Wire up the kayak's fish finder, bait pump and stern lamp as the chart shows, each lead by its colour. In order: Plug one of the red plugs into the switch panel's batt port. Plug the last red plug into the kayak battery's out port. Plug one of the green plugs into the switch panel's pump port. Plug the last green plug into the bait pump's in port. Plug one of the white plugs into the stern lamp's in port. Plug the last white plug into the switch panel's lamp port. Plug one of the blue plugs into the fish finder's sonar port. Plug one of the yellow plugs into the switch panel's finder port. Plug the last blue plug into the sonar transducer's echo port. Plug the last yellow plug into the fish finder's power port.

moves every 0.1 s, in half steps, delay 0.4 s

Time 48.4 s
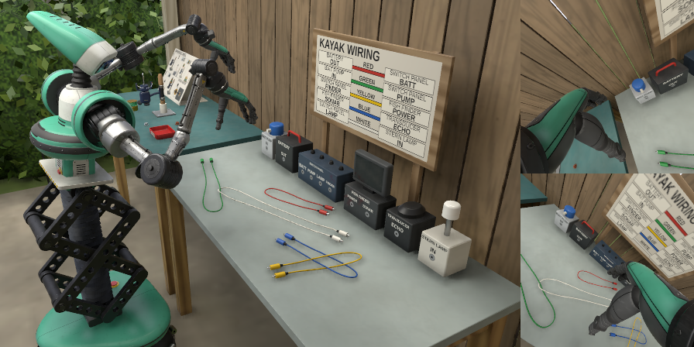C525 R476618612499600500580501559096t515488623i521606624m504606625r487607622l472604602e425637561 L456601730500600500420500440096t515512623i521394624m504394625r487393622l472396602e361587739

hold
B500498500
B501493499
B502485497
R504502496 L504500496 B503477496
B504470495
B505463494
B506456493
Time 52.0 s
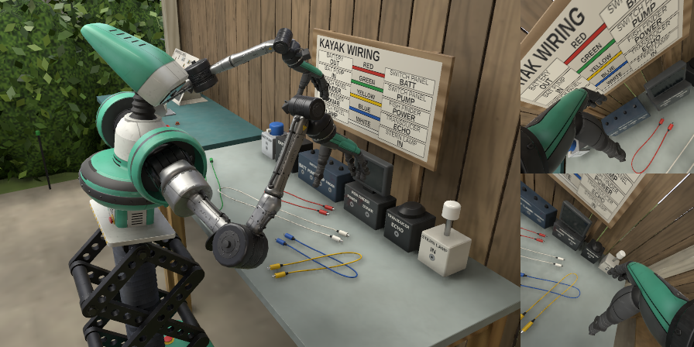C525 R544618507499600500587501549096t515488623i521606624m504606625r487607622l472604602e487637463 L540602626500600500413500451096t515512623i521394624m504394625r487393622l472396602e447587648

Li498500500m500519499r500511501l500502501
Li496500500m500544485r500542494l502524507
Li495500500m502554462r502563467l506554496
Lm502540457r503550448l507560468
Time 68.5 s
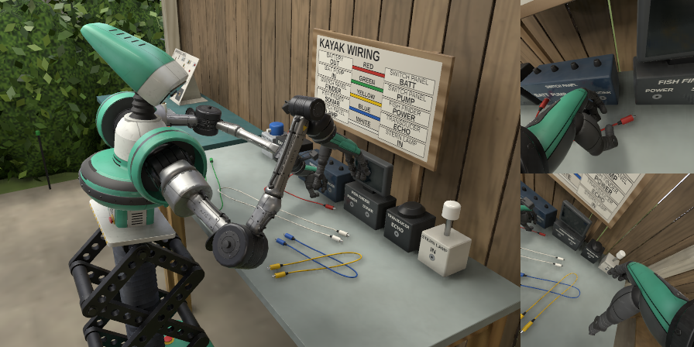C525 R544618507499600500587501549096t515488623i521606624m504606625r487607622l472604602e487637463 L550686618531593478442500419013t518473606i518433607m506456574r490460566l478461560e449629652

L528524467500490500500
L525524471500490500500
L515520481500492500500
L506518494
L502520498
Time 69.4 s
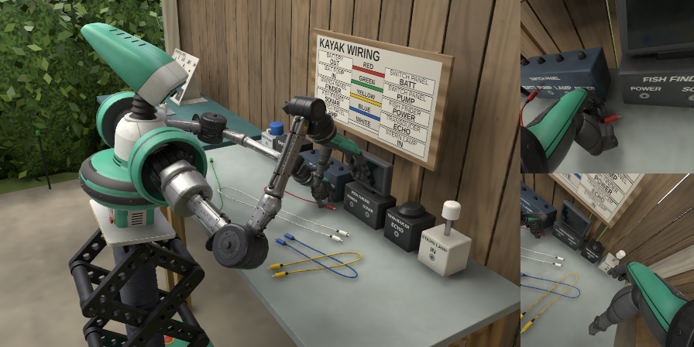C525 R544618507499600500587501549096t515488623i521606624m504606625r487607622l472604602e487637463 L556693611532593480448500414013t518473606i518433607m506456574r490460566l478461560e454632640

L498502500
hold
hold
hold
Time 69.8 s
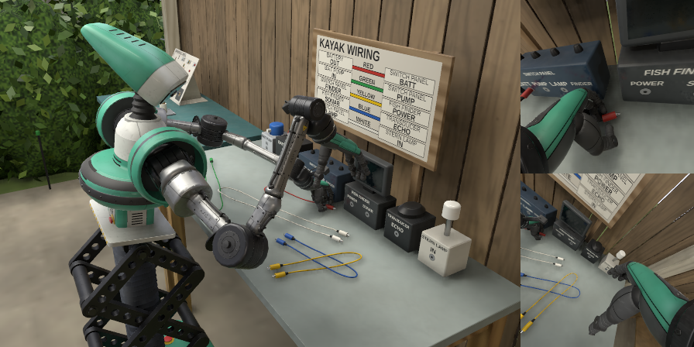C525 R544618507499600500587501549096t515488623i521606624m504606625r487607622l472604602e487637463 L557697612532593481449500414013t518473606i518433607m506456574r490460566l478461560e455634639

L500500500
hold
L500502500
L500504500
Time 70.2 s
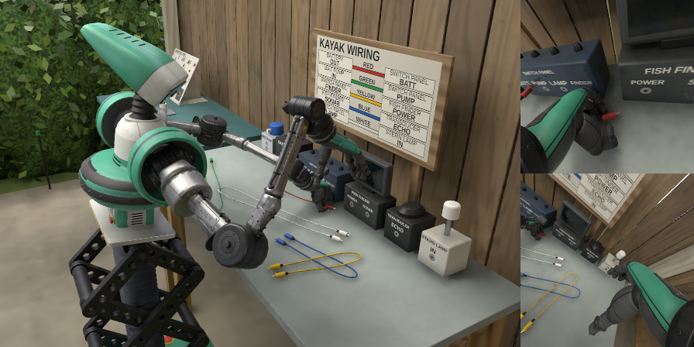C525 R544618507499600500587501549096t515488623i521606624m504606625r487607622l472604602e487637463 L556697612532593481449500414013t518473606i518433607m506456574r490460566l478461560e454634639

hold
hold
L500502502t500495500i500505500
L502502506
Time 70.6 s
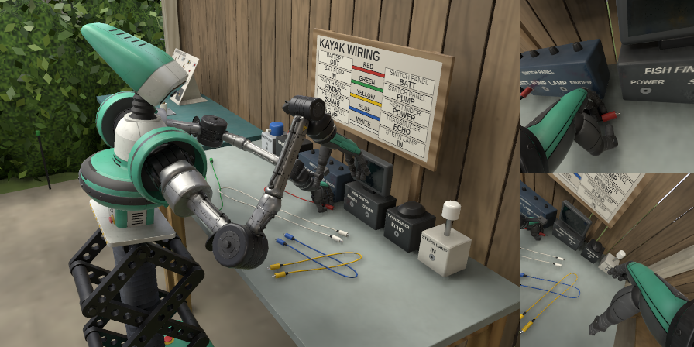C525 R544618507499600500587501549096t515488623i521606624m504606625r487607622l472604602e487637463 L557698612532593481449500414013t518473606i518433607m506456574r490460566l478461560e454634639

hold
Li501504500
Li500504501
Lt499498501i500504501
Lt500499500i499500500
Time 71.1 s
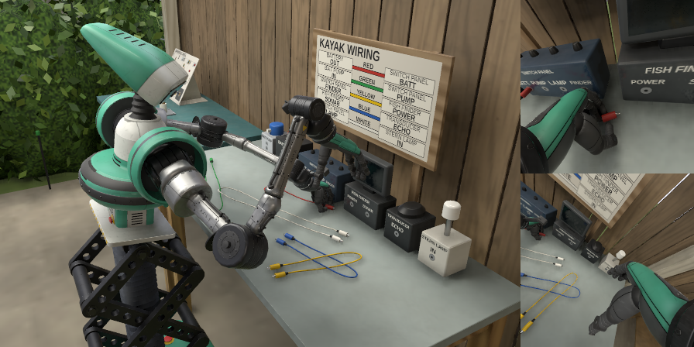C525 R544618507499600500587501549096t515488623i521606624m504606625r487607622l472604602e487637463 L557698612532593481448500414008t518469606i518437607m506456574r490460566l478461560e454634639

Lt501493496i502507496m500500499r500500499l501500499
Lt502484491i503515490m500500497r500500497l501500497
Lt502479487i504520486
Lt501484491i502516490m500500497r500500497l501499497
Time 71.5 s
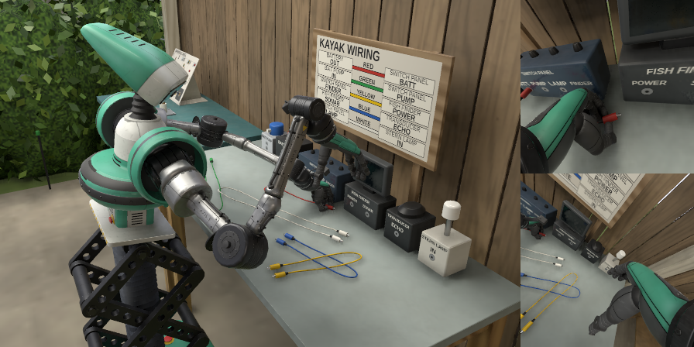C525 R544618507499600500587501549096t515488623i521606624m504606625r487607622l472604602e487637463 L557698613532593481448500414004t518468606i518441608m506456574r490460566l478461560e454634639

Lt501487494i501513494m500500497r500500497l501499497
Lt501491496i501509496m500500497
Lt501490495i501510495m500500497r500500497l500500498
Lt501487493i501513493m500500497l500500498
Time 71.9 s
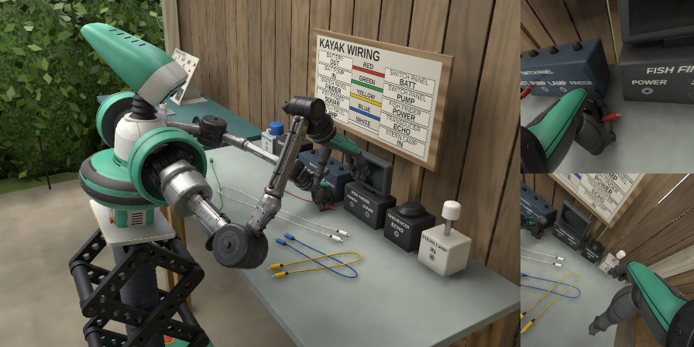C525 R544618507499600500587501549096t515488623i521606624m504606625r487607622l472604602e487637463 L557698613532593481448500414001t518466605i520442606m506456572r490460564l479461558e454634639

Lt502485492i502515492m500500497r500499497l500500498
L500500500t503482489i502517489m500500497l500499498
L500496500t503480487i503519487m500500497r500499498
L496488498t503479487m500499498r500499499l500499499
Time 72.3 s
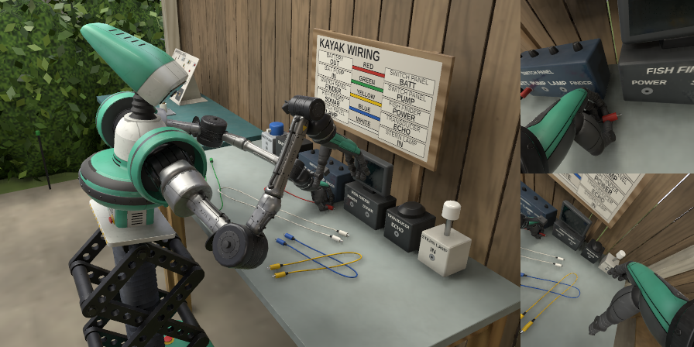C525 R544618507499600500587501549096t515488623i521606624m504606625r487607622l472604602e487637463 L557698613532593481448500414001t518465606i520442607m506456568r490460560l479460554e454634639

L492468494t502482490i504516490m500499498r500499499l500499499
L486452495t501487493i502513493m500499498r500499498l500499499
L480448501500498500500t501491496i502509496l500499499
L475454513498492500500t501490495i501510495r499499499
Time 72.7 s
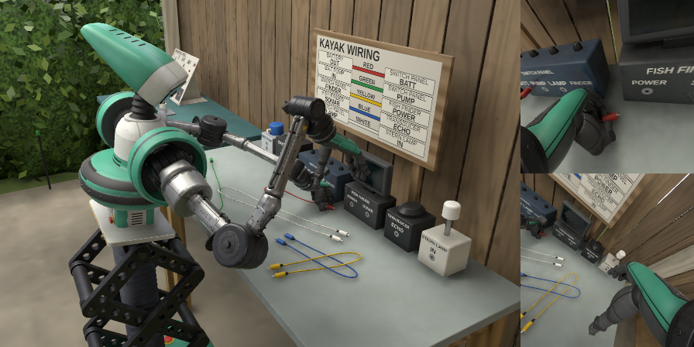C525 R544618507499600500587501549096t515488623i521606624m504606625r487607622l472604602e487637463 L557698613532593481449500414001t518465605i519443607m506456564r490459557l479460552e454634639

L464464544496482502500t502487492i499513492m500500501r499498500
L450472575496472504500t503484491i501515491
L437476599494464504500t503482489i502516489r500499500
L431478609492460504500t503480488i503518488
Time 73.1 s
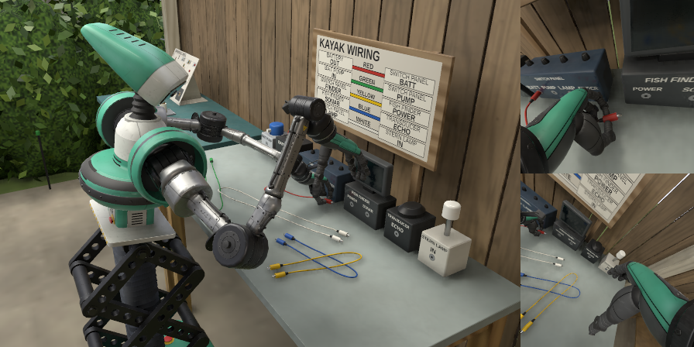C525 R544618507499600500587501549096t515488623i521606624m504606625r487607622l472604602e487637463 L554690612532593481449500414002t518465606i522443607m506455561r490458555l478458550e454630643

L429482614492458504500t503478486i504520486
L429486614492456504500t503479486
L427492614492456504500
L427498614492458502500
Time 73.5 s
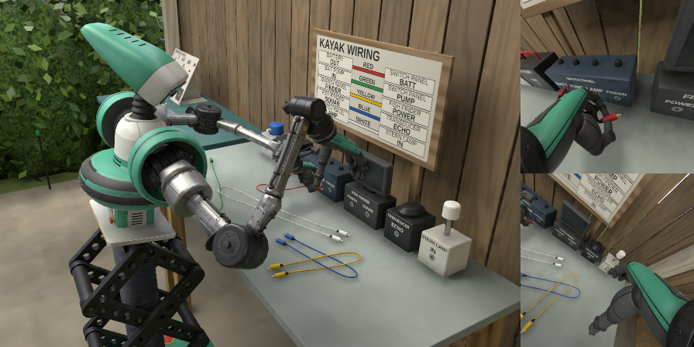C525 R544618507499600500587501549096t515488623i521606624m504606625r487607622l472604602e487637463 L545683625534593484465497406001t518465606i519443607m506455562r490456555l478458550e448627654

L427506614492458502500
L429512614492456502500
L429516614492456500500
L429520612492458500500t502483490i504517490
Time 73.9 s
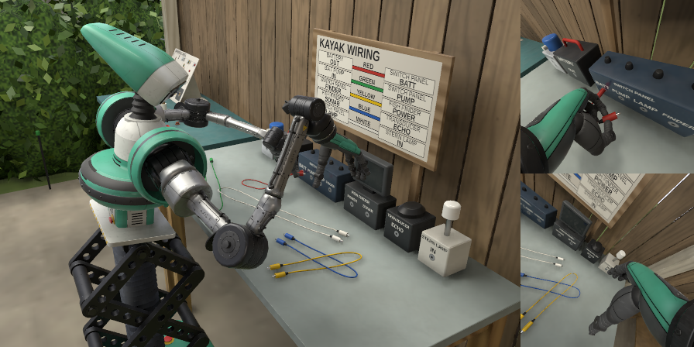C525 R544618507499600500587501549096t515488623i521606624m504606625r487607622l472604602e487637463 L532681645536592488490491401001t518465606i519443607m506455562r490456555l478458550e436626668

L433520603492462500500t501487493i502513493m500499499r500500499
L442520591494466498500t501491495i502509495
L461514562496476498500t501491495
L478508535498486500500i498510494m500501500
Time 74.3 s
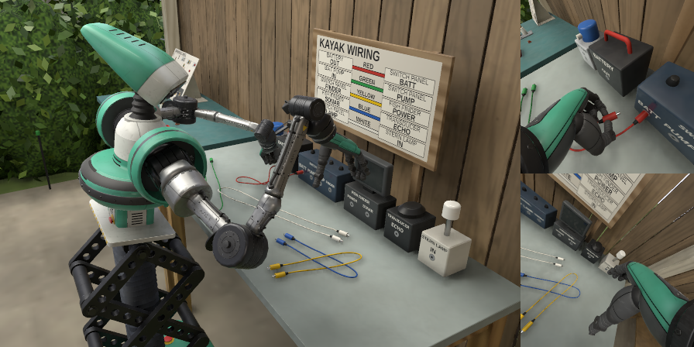C525 R544618507499600500587501549096t515488623i521606624m504606625r487607622l472604602e487637463 L516682670539592495523485404001t519465605i519443607m506455562r490456555l478458550e424626677

L493502512t502489494m500501501r500500501
Lt501491495i501509495
Li502509495
hold
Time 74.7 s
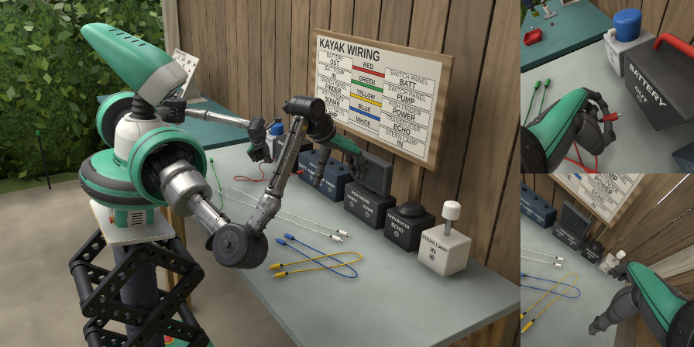C525 R544618507499600500587501549096t515488623i521606624m504606625r487607622l472604602e487637463 L504686689541591500545480413002t518465606i520442608m506454561r490457555l478458550e413627681

hold
L504500504
L512504507
L527510515500500502500
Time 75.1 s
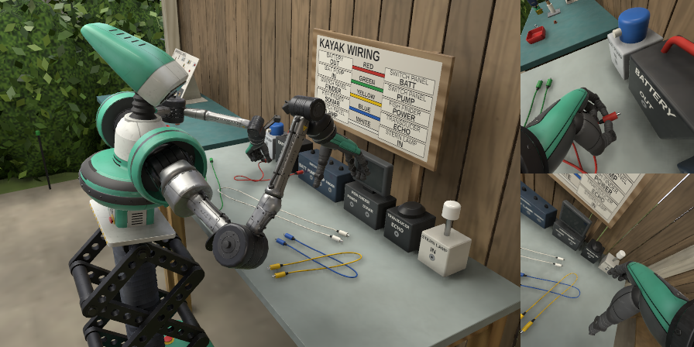C525 R544618507499600500587501549096t515488623i521606624m504606625r487607622l472604602e487637463 L503687690540592500547480414002t519465606i518442608m506455562r490457556l478458550e413627681

L537514520
L537510520
L531506517t501488494i502512493
L525500513500500500500t501486493i502514492
